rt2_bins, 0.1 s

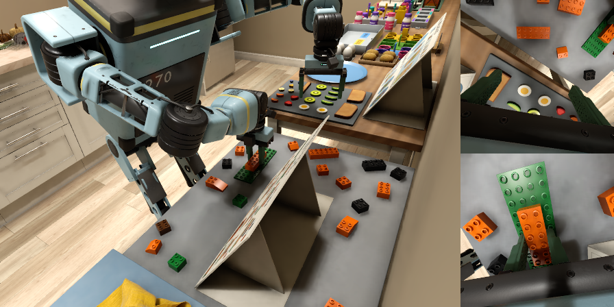R 318 120 27, 1 1 -100, 98 18 1, 31. L 418 339 199, -1 0 -100, -87 -50 1, 110. Base. Camera 847 -530 652, -57 58 -58, 74 66 -8

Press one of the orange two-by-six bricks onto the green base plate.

0 128 128 128 128 128 128 254 128 128 128 128 128 128 0 128 128 128
